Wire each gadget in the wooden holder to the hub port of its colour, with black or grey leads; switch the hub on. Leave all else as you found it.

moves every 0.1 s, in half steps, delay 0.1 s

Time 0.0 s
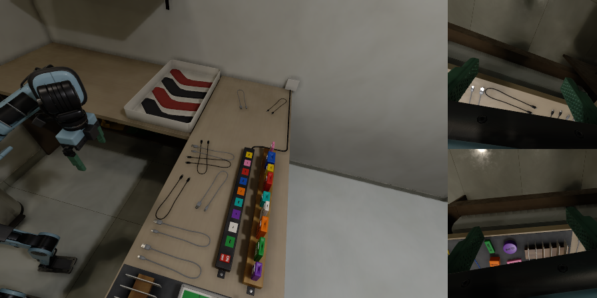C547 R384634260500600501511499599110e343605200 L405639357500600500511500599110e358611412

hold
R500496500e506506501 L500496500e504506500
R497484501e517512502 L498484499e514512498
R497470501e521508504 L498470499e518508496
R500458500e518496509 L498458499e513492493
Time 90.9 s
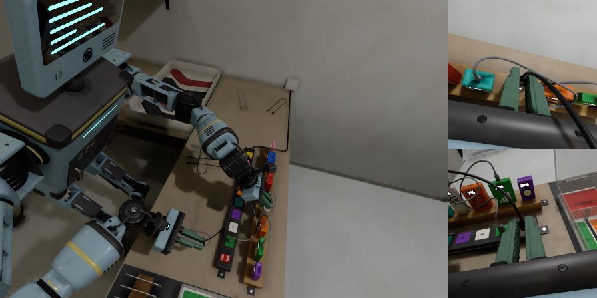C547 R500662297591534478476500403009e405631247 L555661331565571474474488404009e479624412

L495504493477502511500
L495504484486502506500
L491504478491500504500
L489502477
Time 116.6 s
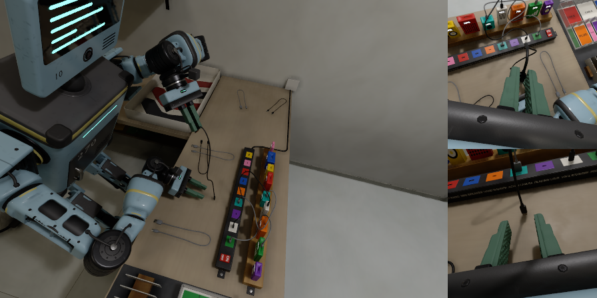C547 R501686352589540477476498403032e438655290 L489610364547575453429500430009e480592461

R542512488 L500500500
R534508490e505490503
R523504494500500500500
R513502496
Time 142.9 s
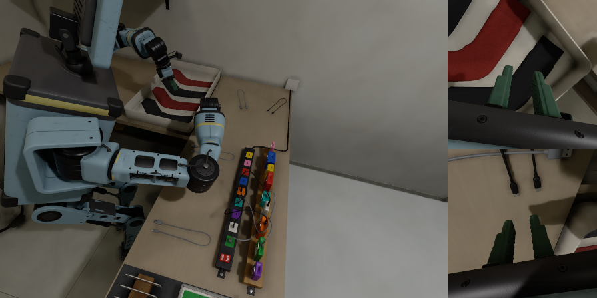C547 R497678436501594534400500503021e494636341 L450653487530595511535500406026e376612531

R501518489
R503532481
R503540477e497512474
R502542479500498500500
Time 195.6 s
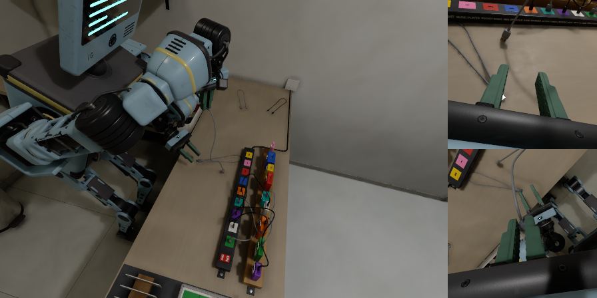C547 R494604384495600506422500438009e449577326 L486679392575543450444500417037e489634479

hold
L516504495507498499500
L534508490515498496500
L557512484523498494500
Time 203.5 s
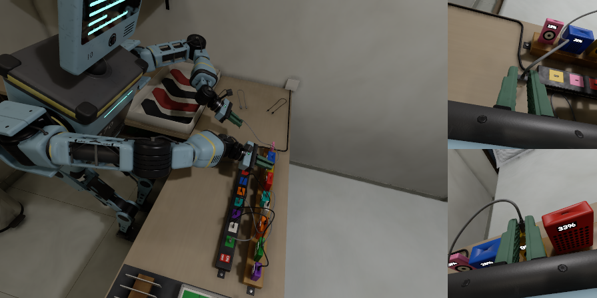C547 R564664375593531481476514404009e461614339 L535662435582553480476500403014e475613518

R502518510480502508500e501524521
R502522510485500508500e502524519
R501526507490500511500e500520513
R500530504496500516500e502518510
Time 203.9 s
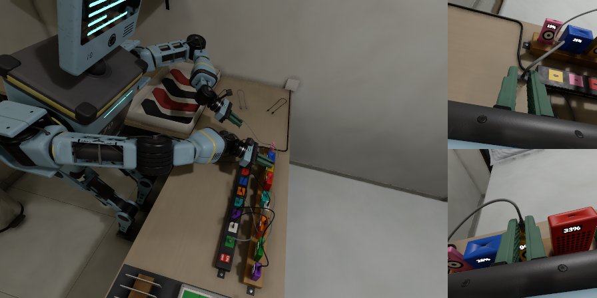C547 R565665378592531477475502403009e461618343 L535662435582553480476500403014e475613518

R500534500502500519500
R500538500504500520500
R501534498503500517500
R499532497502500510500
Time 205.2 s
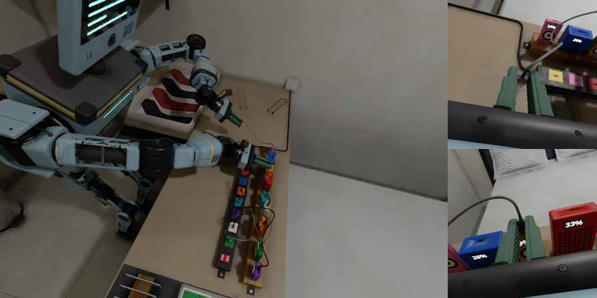C547 R564667378595518475475500403009e461623344 L535662435582553480476500403014e475613518

R500508500
R498502499500500500500
R496500500
R490498502
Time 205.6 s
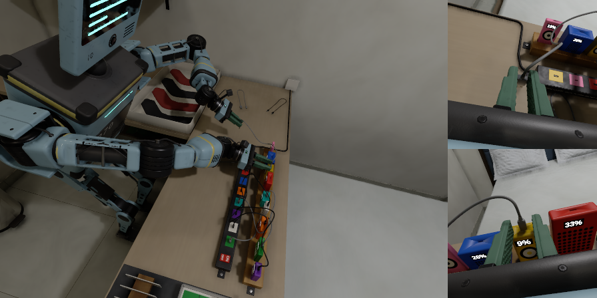C547 R564667378595517476475500403026e461623344 L535662435582553480476500403014e475613518

R477492506
R462486508
R446482504
R433480500
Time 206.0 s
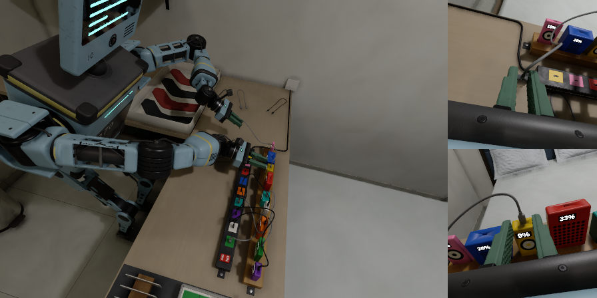C547 R556664379595518476475500403026e461619339 L535662435582553480476500403014e475613518

R420478491
R412478483500500504500 L499502497
R411482469503500513500 L500504496
R415486455504500522500 L499506493
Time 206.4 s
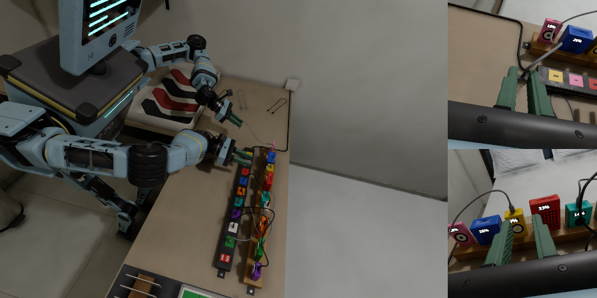C547 R537659376595522476476500403026e459611326 L535662434582553480476500403014e475613518

R420492442507498530500 L498510490
R422494436508496538500e458448410 L497512487
R421496431509498540500 L498514486
R420496433508498542500 L500514487
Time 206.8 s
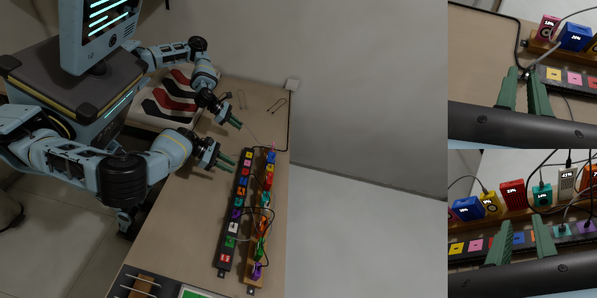C547 R520657362586547480478499402026e450600306 L535665432582553480476500403014e477614515

R421496434508496542500 L498514486
R420494433508496542500 L497514483
R418494432509496540500 L496518480
R419494435509498540500e420472433 L498522477
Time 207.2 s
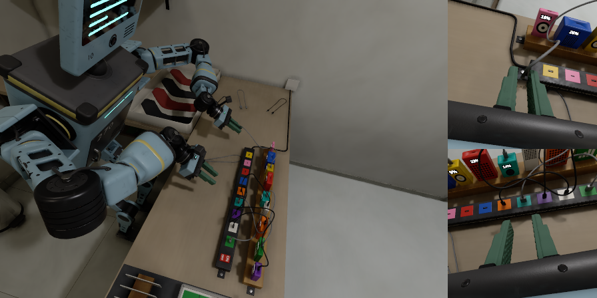C547 R502656347569571486482499402026e435593288 L535668428582553480476500403014e479616512

R419494435509498540500e418476441 L498526472
R419492435509496540500 L496528471
R421492435509496540500 L496528471
R427492441508498538500 L497524474
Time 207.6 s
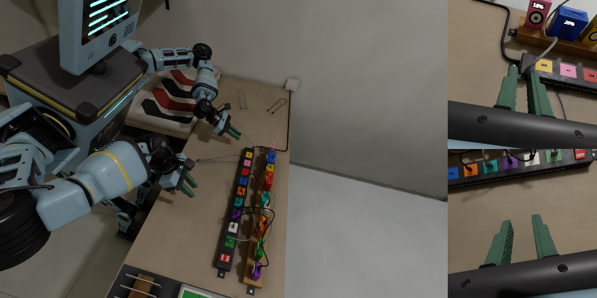C547 R485654333545589492484500401026e417590275 L534674422582553480476500403014e483619505

R446494457506498528500 L498518481
R464496473504498520500 L499512488
R482498487 L500506496
hold
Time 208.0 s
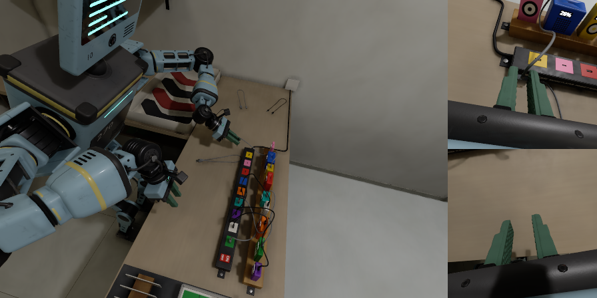C547 R476653327532595496486500401026e409592271 L534677419582553480476500403014e484621502

R501500498 L500500500
hold
hold
hold
L510500489504502500500
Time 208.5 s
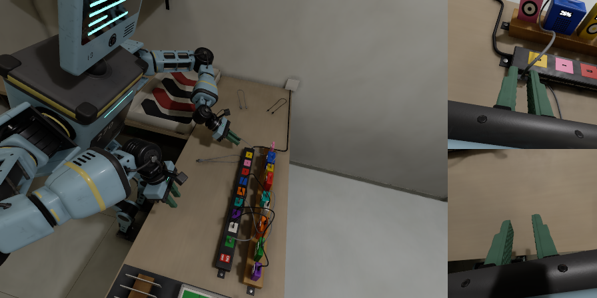C547 R476653326532595495486500401026e409592271 L534677419582553480476500403014e484621502

L522502478509502500500
L538502465515500501500
L547504456519500503500
L543506463514502503500
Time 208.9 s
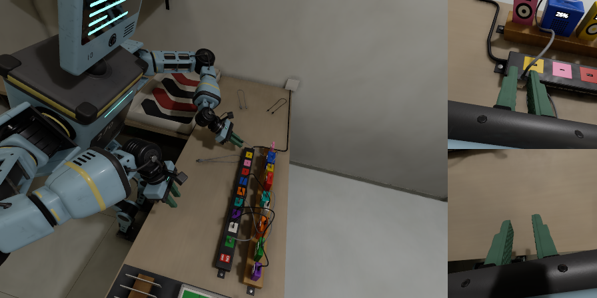C547 R476653326532595495486500401026e409591271 L540677413582555484476508403014e489620492

L531510478506502501500
L521508490503500499500
L513508496
L510508498
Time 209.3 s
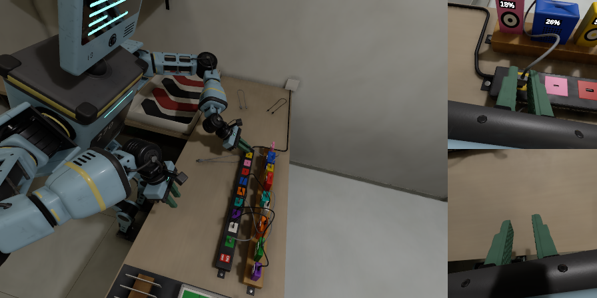C547 R476653326532595495486500401026e409591271 L547679409581556487475513404014e490620487

L508508497
L505508498
L505510498
L508512497
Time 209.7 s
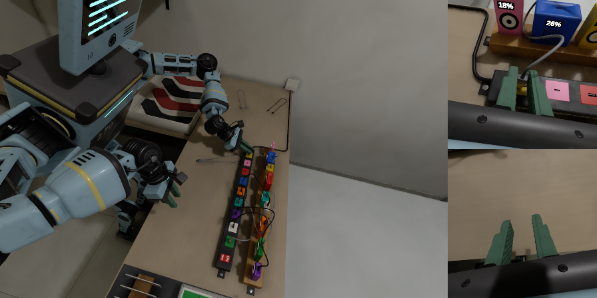C547 R476653326532595495486500401026e409591271 L548680409582556487475513404014e490621486

L510512498
L512512499
L513510497
L507510495499500497500
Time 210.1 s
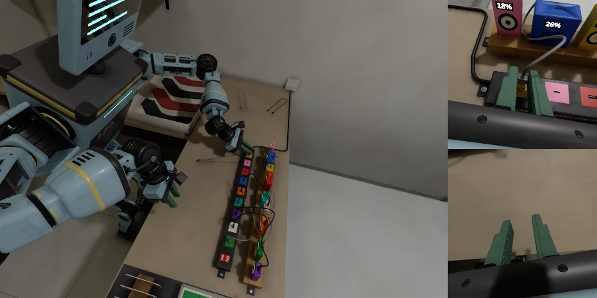C547 R476653326532595495486500401026e409592271 L549680408581557487475513404014e490621485

L503508490498502495500
L496508489496502494500
L493510487496502496500
L494510495491502500500e499506502
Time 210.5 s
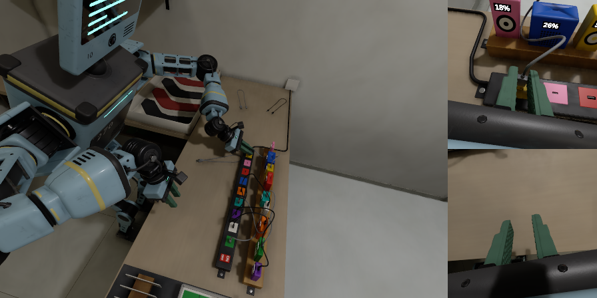C547 R476653326532595495486500401026e409592271 L549680407584553486476514404014e490623485

L495508497482502504500
L494510499479502507500
L496512500480502508500
L496514500
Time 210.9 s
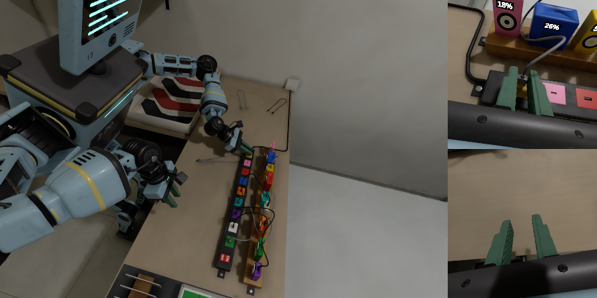C547 R476653327532595495486500401026e409592271 L549681408583552480476502403014e489624489

L496516500496502504500
L496520500500502509500
L496522500502502514500
L497526501504502518500
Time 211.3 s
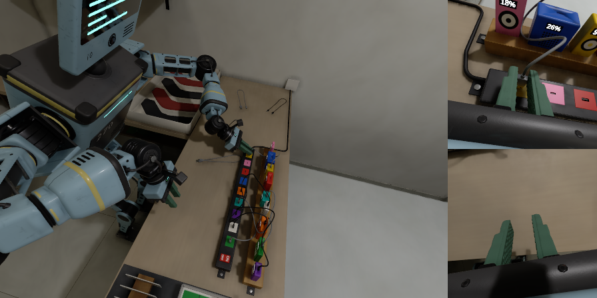C547 R476653326532595495486500401026e409592271 L549681408582553478475499403014e489624490

L498530499504500520500
L498530499504500515500
L497530501503500508500
L497528501499500497500
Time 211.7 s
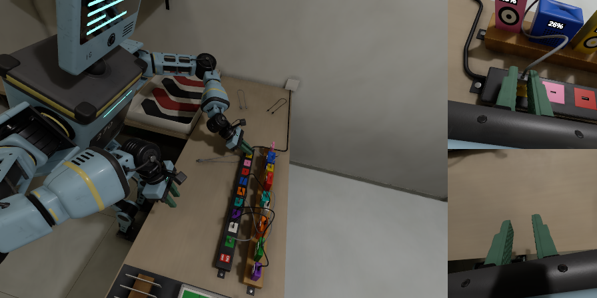C547 R476653326532595495486500401026e409592271 L549681408579558479475499403014e489623489

L496528500496500487500
L496520500493500479500
L496520498493502479500
L498520499497502487500
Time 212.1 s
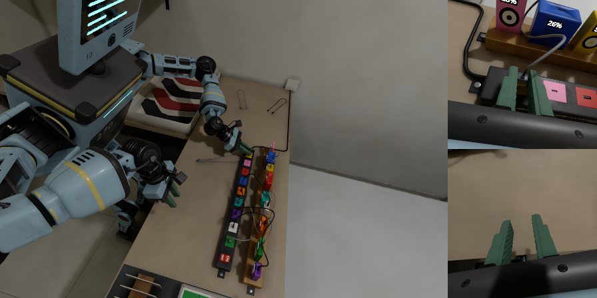C547 R476653326532595495486500401026e409592271 L548682408586545477475498403014e488629490

hold
hold
L499524497502502514500
L501530498505500525500
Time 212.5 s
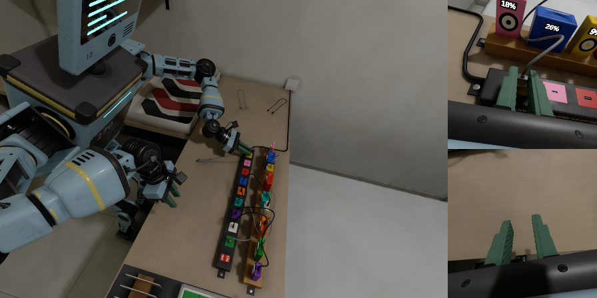C547 R476653326532595495486500401026e409592271 L549682408588541477475499403014e488629490

L503532499507500530500
L501530498509500531500e507476486
L501530498507502530500e507474486
L501528498505502525500
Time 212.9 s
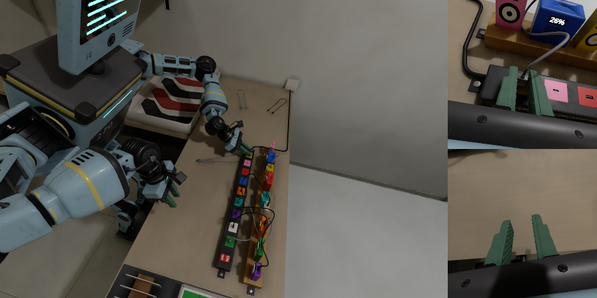C547 R476653326532595495486500401026e409592271 L549683408579557479475499403015e489623489

L500526500502500505500
L500526500496500487500
L500524500492500476500
L498524499493502474500
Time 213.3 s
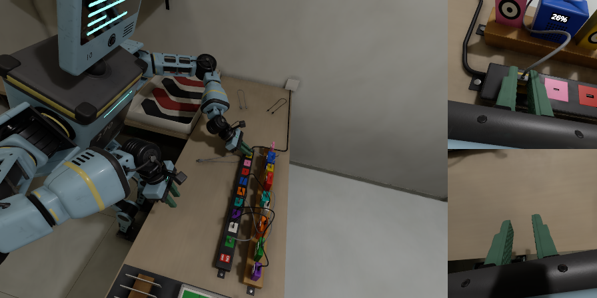C547 R476653326532595495486500401026e409592271 L549683408581554478475498403015e489626489

L496522498493502479500
L496522498495502484500
L496522498497502492500
hold
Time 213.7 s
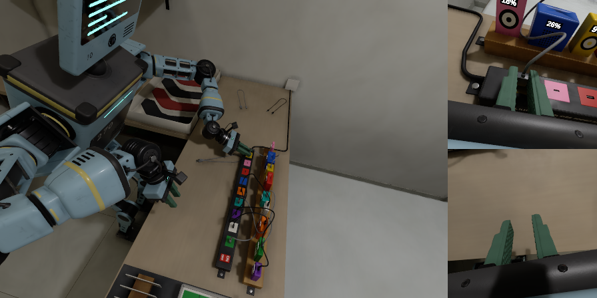C547 R476653326532595495486500401026e409592271 L549683408590537476475499403014e488632490

hold
L496518498501500503500
L498514499501500503517
L498508499
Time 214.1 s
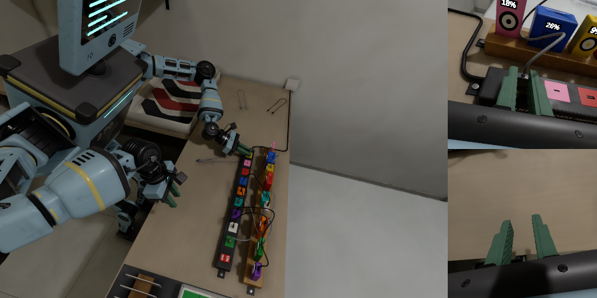C547 R476653326532595495486500401026e409592271 L548684408590536476474499403023e488632490

L501500503500500500500
L500498509
L492494507
L477488506
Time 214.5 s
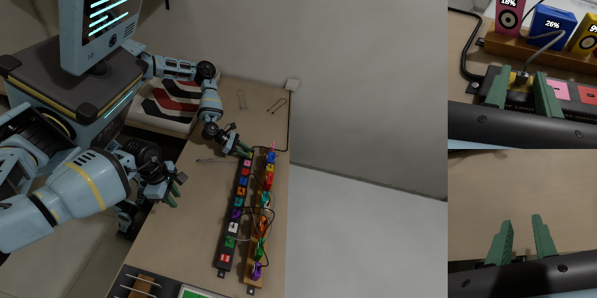C547 R476653326532595495486500401026e409592271 L548683409590536476474499403031e487632491

L460482509
L451470513
R500502504501500503495 L445458515e496474525
R501502516500500504500 L442448522504500509500
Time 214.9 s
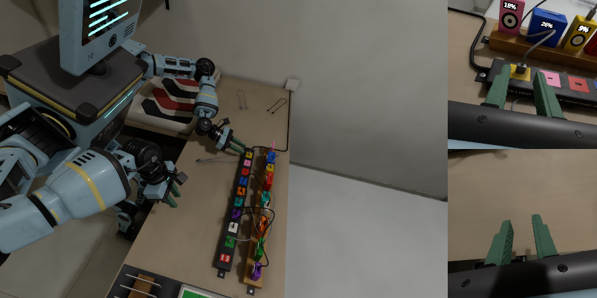C547 R476653327531595496486500401021e409592271 L537677411590536475474499403031e486629496

R504502531500498509500e534480522 L443446529508500520500
R509502558501498516500 L443450543512502535500
R511504580503498521500 L443460552514504547500
R512506591503496526500 L440462557518506554500
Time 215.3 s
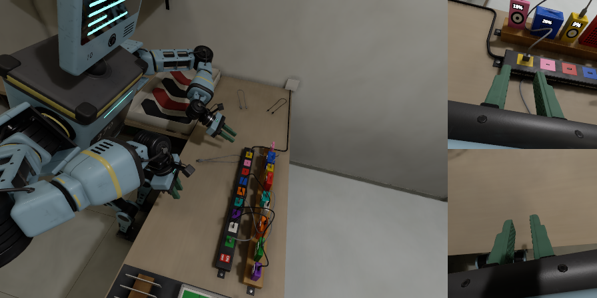C547 R478654339520598497487499401021e421587279 L524666420578558478473500404031e482616506

R512504591503496526500e583486571 L438462556519506556500
R512504591503496526500e578488577 L435460557519504556500
R512506591503496526500e573502577 L436460555517504555500
R513512589504496524500e569514577 L444464548516504548500
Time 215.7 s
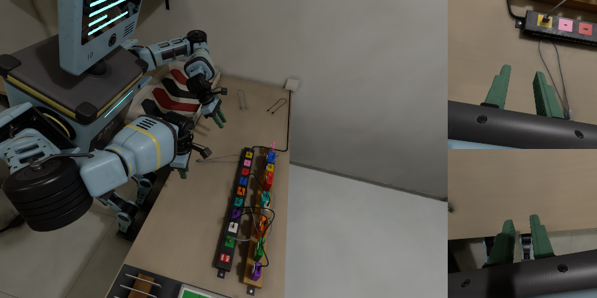C547 R480655359500600499490499400021e439586296 L510658432548587485469501405031e475604516

R513522589504496522500e563520579 L457470537512504539500
R512538587503496521500e560530582 L474482521508504524500
R513550585502496519500e555542581 L489492508504502511500
R513558585502496519500e550550583 L496498503
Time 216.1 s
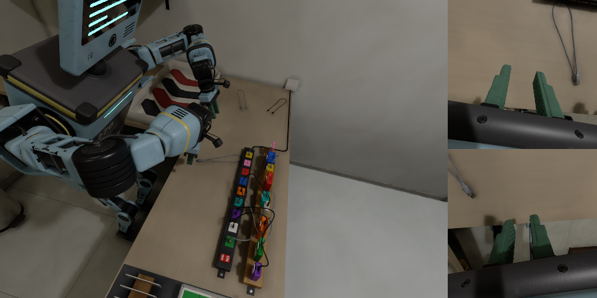C547 R483663378483599500494499400021e452592314 L504653437530595490466500406031e473600518

R514556583502498519500e543556584
R513558581503498517500e535558587 Le499500502
R512552573504498515500e528556583
R508540555503498513500e516540566
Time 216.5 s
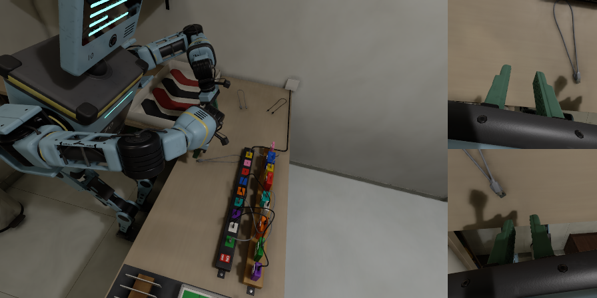C547 R486675396469595501496500400021e460605333 L504653437530595490466500406031e473600518

R504526538501498507500e509530545
R503512517e504516520
Re502506505
hold
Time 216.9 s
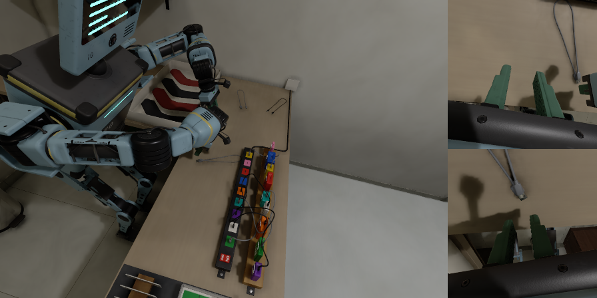C547 R486678401466594501497500400021e461609339 L504653437530595489466500406031e473600518

hold
R507510499500498500509
R517524497500496500500
R524536496500494500500
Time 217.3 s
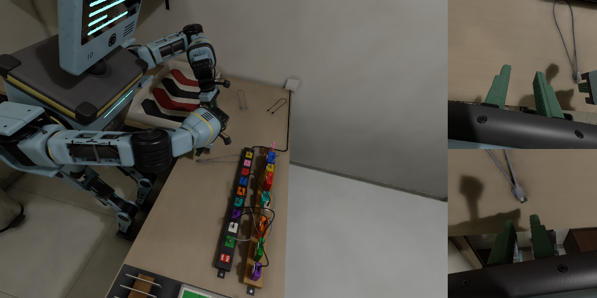C547 R488681401466594501498500400021e461611341 L504653437530595489466500406031e473600518

R527544496500492500500
R520540496e501524521
R510532498500498500500e500516513
R503522499e501510507
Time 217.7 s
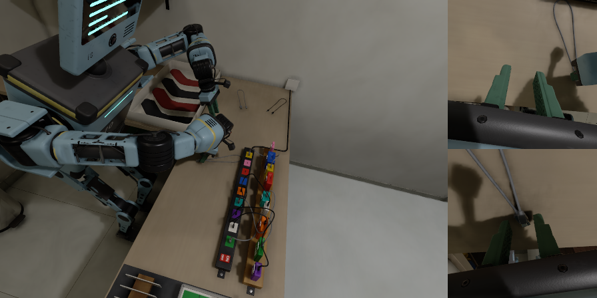C547 R492689400466594499502500400030e462616345 L504653437530595489466500406031e473600518

R500514500
R500506500
hold
hold
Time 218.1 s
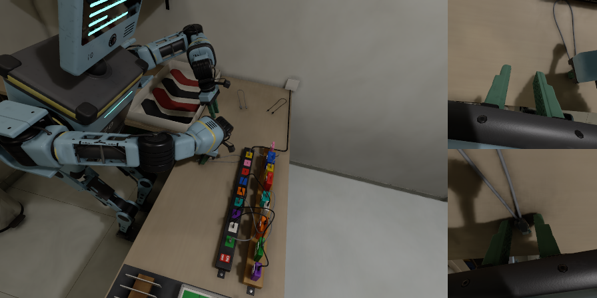C547 R492691400466594499502500400030e462617345 L504653437530595489466500406031e473600518

hold
R502500501500500500470
hold
R500500500
hold
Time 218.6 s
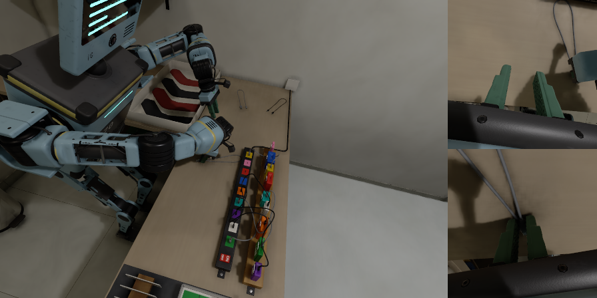C547 R492691400466594499502500400010e462617345 L504653437530595489466500406031e473600518

hold
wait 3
R500492500
R500480500
R505462498501504498500
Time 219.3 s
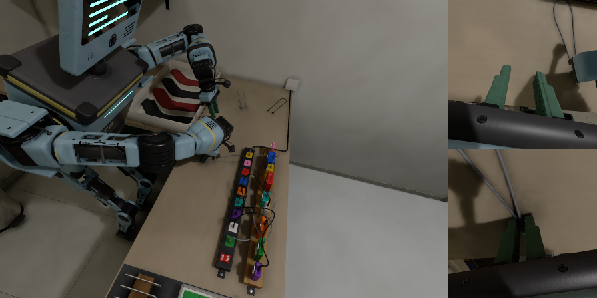C547 R492690400466594499502500400009e462616345 L504653437530595489466500406031e473600518

R512444495500510496500
R523426489497518492500e496448482
R535412484496526489500e495440484
R540406482497532487500e493440483
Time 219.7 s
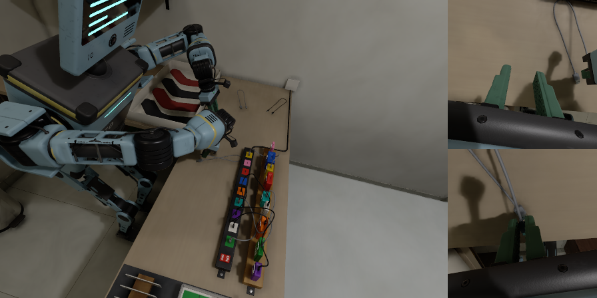C547 R496676398471596502491499400009e461606341 L504653437530595489466500406031e473600518

R542404483498534486500e492446485
R538404481497534487500e487444487 L499502497498500499500
R533400479496534487500e482438487 L498506490497500496506
R515402479495536488500e479438480 L495516479496502489500
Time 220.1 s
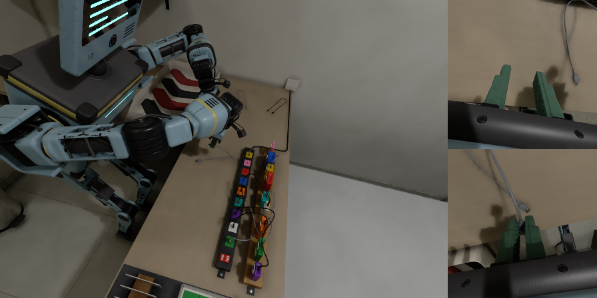C547 R505654394481598506466499406009e458593338 L504653437530595489466500406031e473600518

R500400478494538490500e475434478 L492522467493506483500
R489400477492538489500e471432478 L488524456489508481500
R483400476492538489500e468434479 L488526452488508479500
R483402476493538492500e465438485 L488530452488508479500
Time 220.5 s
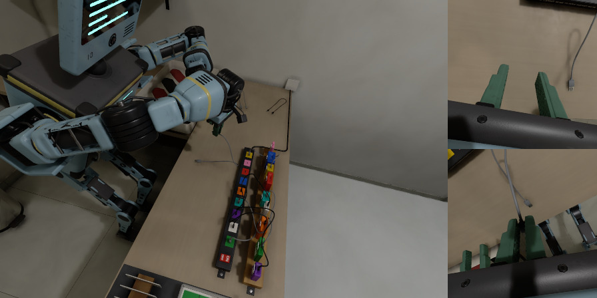C547 R504632389492600505441499419009e452579333 L502658429541589482462499407037e476603515

R485402477495536493500e466442492 L488528452487508478500
R487414482494528495500e469452500 L488528452488508476500
R490430488496520496500e479464507 L488530449489508477500
R496448496e487478509 L488528452488506479500
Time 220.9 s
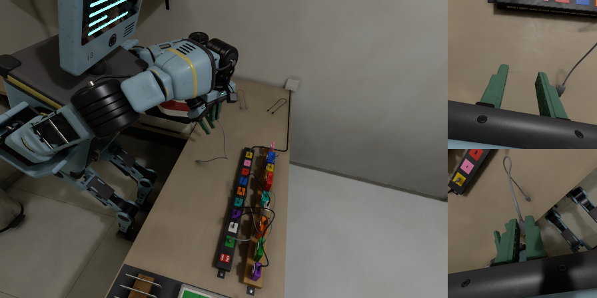C547 R501612385498600502423500436009e445568332 L499665418554579472456498410037e482609507

R501462498500504500500 L491524455488506479500
R500474500 L490520462491506482500
R500478500 L489518468492506485500
R500480500 L490516470491506487500
